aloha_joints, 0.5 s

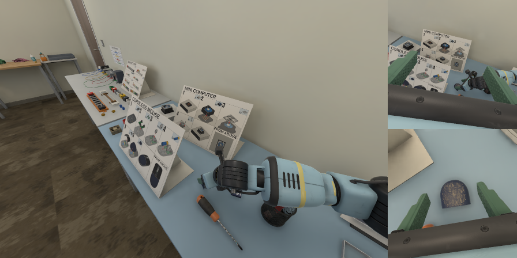R joints 98 25 -95 105 -138 63 61, 532 -9 53, 49 29 -82, 51 -86 0, 78. L joints 54 115 38 134 -65 55 41, 317 228 582, 87 -38 -32, -42 -90 -6, 110. Torso joints 428. Base. Camera 189 11 551, 79 10 -60, 13 -99 0
[0.944, 2.004, 0.671, 2.347, -1.136, 0.964, 0.717, 1.00, 1.708, 0.440, -1.650, 1.838, -2.404, 1.094, 1.057, 0.71, 0.428, 0.000, 0.000, 0.000]

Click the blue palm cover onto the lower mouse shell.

[0.944, 2.004, 0.671, 2.347, -1.137, 0.964, 0.717, 1.00, 1.672, 0.436, -1.656, 1.828, -2.458, 1.084, 1.087, 0.71, 0.428, 0.000, 0.000, 0.000]
